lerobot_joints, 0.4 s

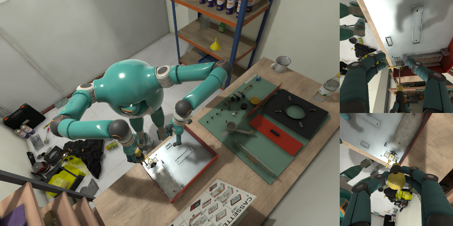R joints 135 37 -76 77 -69 97 -81, 498 31 206, 5 3 -100, 89 -46 3, 22, tips 0 -21 144, 12 17 145, -12 19 146. L joints 121 93 -79 123 -62 72 72, 428 192 142, 11 -35 -93, 96 27 1, 46, tips 0 32 145, 12 -31 147, -12 -31 146. Torso joints 410. Base. Camera 820 223 972, -56 -1 -83, 17 98 -13
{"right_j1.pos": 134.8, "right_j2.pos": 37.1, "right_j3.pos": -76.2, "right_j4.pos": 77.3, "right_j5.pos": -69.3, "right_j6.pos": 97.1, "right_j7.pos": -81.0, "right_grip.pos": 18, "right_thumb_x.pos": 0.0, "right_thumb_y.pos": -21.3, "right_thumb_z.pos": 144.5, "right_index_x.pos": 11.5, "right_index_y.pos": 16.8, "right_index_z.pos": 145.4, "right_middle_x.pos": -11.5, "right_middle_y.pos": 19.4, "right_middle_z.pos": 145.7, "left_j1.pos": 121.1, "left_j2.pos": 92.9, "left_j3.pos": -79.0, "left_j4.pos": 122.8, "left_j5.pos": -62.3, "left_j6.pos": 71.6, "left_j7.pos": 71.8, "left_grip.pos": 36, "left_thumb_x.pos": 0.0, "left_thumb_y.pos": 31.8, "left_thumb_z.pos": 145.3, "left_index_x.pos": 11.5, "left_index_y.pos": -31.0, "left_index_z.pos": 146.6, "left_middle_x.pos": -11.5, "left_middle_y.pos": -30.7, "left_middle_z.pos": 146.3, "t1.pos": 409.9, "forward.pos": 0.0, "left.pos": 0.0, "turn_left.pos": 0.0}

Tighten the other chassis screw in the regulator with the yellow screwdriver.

{"right_j1.pos": 130.4, "right_j2.pos": 36.4, "right_j3.pos": -69.4, "right_j4.pos": 76.0, "right_j5.pos": -71.8, "right_j6.pos": 101.4, "right_j7.pos": -131.2, "right_grip.pos": 6, "right_thumb_x.pos": 0.0, "right_thumb_y.pos": 15.3, "right_thumb_z.pos": 123.7, "right_index_x.pos": 11.5, "right_index_y.pos": -13.3, "right_index_z.pos": 129.4, "right_middle_x.pos": -11.5, "right_middle_y.pos": -9.6, "right_middle_z.pos": 131.7, "left_j1.pos": 121.1, "left_j2.pos": 92.9, "left_j3.pos": -79.0, "left_j4.pos": 122.8, "left_j5.pos": -62.3, "left_j6.pos": 71.5, "left_j7.pos": 71.8, "left_grip.pos": 36, "left_thumb_x.pos": 0.0, "left_thumb_y.pos": 31.6, "left_thumb_z.pos": 145.2, "left_index_x.pos": 11.5, "left_index_y.pos": -31.1, "left_index_z.pos": 146.6, "left_middle_x.pos": -11.5, "left_middle_y.pos": -30.4, "left_middle_z.pos": 146.2, "t1.pos": 410.0, "forward.pos": 0.1, "left.pos": 0.0, "turn_left.pos": 0.0}
